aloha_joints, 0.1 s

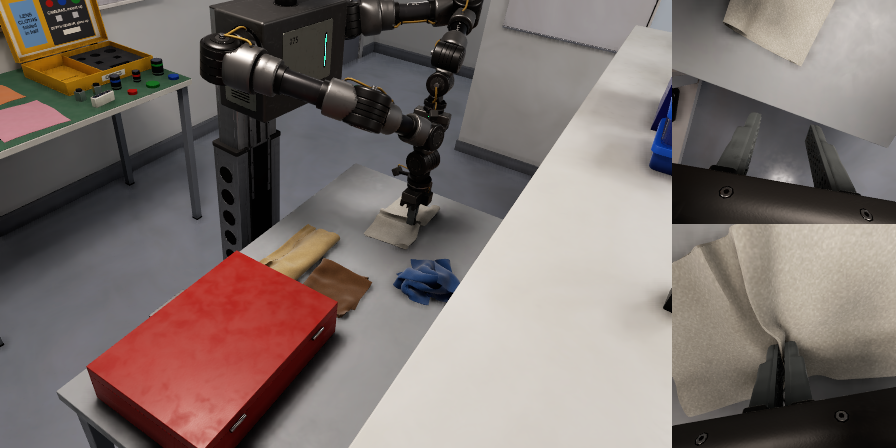R joints 82 -18 -122 60 -60 8 -11, 502 72 20, 0 0 -100, -5 100 0, 4. L joints 103 45 -119 128 -61 -3 -89, 413 262 161, 0 -14 -99, -98 -22 3, 45. Torso joints 795. Base. Camera 1027 -1113 941, -45 66 -60, 80 60 7
[1.799, 0.793, -2.079, 2.228, -1.062, -0.054, -1.550, 0.40, 1.435, -0.311, -2.138, 1.042, -1.048, 0.144, -0.193, 0.04, 0.795, 0.000, 0.000, 0.000]

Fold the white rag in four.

[1.799, 0.793, -2.079, 2.228, -1.062, -0.055, -1.550, 0.41, 1.442, -0.309, -2.132, 1.049, -1.053, 0.147, -0.191, 0.01, 0.795, 0.000, 0.000, 0.000]
